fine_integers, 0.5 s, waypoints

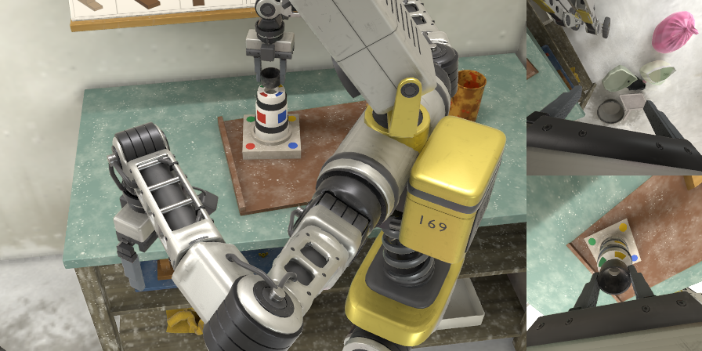R 485 -383 223, 0 0 -100, -95 -33 0, 49. L 270 343 433, 0 0 -100, 0 100 0, 110. Base. Camera -193 820 1216, 36 -62 -70, -87 -49 -2
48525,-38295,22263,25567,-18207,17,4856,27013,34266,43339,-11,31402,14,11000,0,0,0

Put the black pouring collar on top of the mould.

48389,-38260,21826,25558,-18215,30,4080,27003,34270,43338,-11,31404,13,11000,9,2,5
